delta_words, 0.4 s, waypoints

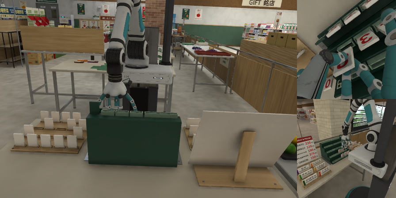R -134 399 917, 0 100 1, 0 1 -100, 6, tips 0 -11 146, 90 -29 145, 7 9 146, -6 9 146, -89 -29 145. Base. Camera 531, 1 34 94, 100 -4 0

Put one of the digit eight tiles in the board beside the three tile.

R right 2 down 10 near 4 tipaway 0 close 6t500509494i500500500m495493495r505494495l499500500 B500500500
